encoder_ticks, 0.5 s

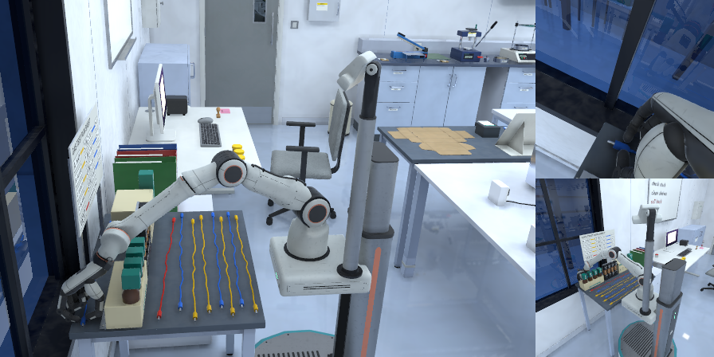R joints -14 53 70 4 26 4, 825 244 -1, -8 24 -97, 100 1 -9, 6, tips 24 47 154, 25 85 157, 9 64 89, -14 61 80, -32 59 72. Torso joints 480. Base. Camera 469 1669 1109, -14 -91 -40, -99 13 4
1892,2653,2846,2090,2344,2090,6,24,47,154,25,85,157,9,64,89,-14,61,80,-32,59,72,480,0,0,2048

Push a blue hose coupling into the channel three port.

1893,2655,2845,2091,2347,2089,0,25,52,154,26,80,157,9,62,105,-14,57,94,-30,55,84,480,0,0,2048
